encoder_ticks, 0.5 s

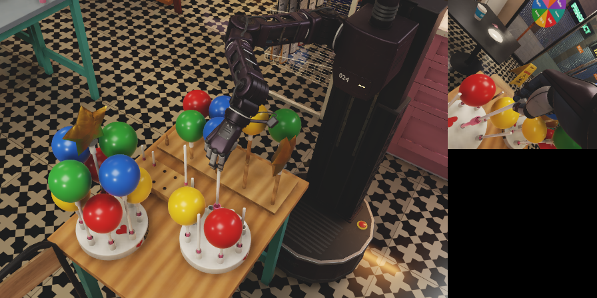R joints 102 25 -96 75 65 -66 49, 663 -78 368, 12 -9 -99, 99 12 11, 2, tips 13 31 105, 20 45 106, 6 46 105, -8 34 54, -18 33 49. Torso joints 691. Base. Camera 1220 364 1204, -53 -41 -74, -65 76 4
3208,2330,961,2902,2784,1300,2603,2,13,31,105,20,45,106,6,46,105,-8,34,54,-18,33,49,691,0,0,2048

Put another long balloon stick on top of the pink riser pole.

3208,2331,961,2905,2783,1300,2605,18,13,24,105,20,56,106,5,55,105,-8,34,55,-18,33,50,691,0,0,2048
